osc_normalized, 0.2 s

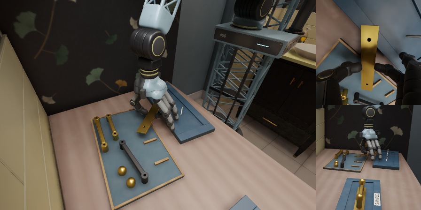R 739 8 39, -2 7 -100, -44 90 7, 29, tips 0 -28 157, 30 94 176, 0 25 162, -30 94 177. Base. Camera 1058 355 461, -56 -55 -61, -73 68 5

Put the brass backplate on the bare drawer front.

[0.008, 0.094, -0.003, -0.012, 0.002, -0.083, 0.82, 0.000, 0.000, 0.000, 0.000, 0.000, 0.000, 0.000, 0.000, 0.000, 0.000, 0.000, 0.000, 0.000, 0.000, 0.000]
